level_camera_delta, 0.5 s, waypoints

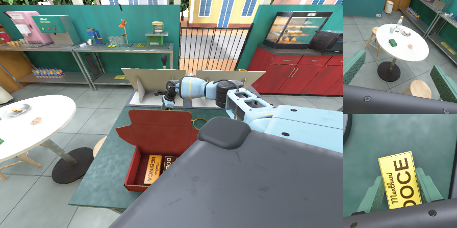R -58 526 582, -35 93 -9, -25 0 97, 51. L -582 86 -132, -68 33 65, 65 -13 75, 110. Base. Head -45 43. Camera 1387, 0 68 74, 100 0 0

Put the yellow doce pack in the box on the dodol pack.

R451316447500561503489 L500500500 B500500500 E501500
